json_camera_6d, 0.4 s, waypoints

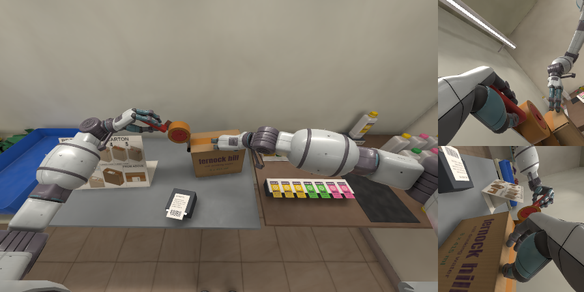R 28 -6 735, -12 1 99, -99 -9 -11, 40, tips 20 28 153, 34 88 155, 9 88 154. L -291 -96 677, 83 15 54, -50 64 59, 16, tips 21 -37 153, 34 -73 154, 8 -74 155. Base. Head 0 46. Camera 1534, 0 -70 -72
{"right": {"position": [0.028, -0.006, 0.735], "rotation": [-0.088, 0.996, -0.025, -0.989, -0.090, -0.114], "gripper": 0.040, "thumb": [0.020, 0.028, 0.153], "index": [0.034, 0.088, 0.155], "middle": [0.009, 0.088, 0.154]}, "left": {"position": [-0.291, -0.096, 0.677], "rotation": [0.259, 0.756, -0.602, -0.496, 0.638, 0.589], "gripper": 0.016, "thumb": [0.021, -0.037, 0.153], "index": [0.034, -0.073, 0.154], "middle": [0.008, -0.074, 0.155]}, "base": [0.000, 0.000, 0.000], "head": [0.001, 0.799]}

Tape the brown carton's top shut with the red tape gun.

{"right": {"position": [0.028, 0.004, 0.746], "rotation": [-0.083, 0.996, -0.043, -0.990, -0.087, -0.107], "gripper": 0.041, "thumb": [0.029, 0.029, 0.154], "index": [0.037, 0.090, 0.155], "middle": [0.009, 0.088, 0.154]}, "left": {"position": [-0.287, -0.090, 0.687], "rotation": [0.259, 0.752, -0.606, -0.472, 0.646, 0.600], "gripper": 0.001, "thumb": [0.029, -0.064, 0.145], "index": [0.030, -0.053, 0.146], "middle": [0.007, -0.058, 0.147]}, "base": [0.000, 0.000, 0.000], "head": [0.004, 0.800]}
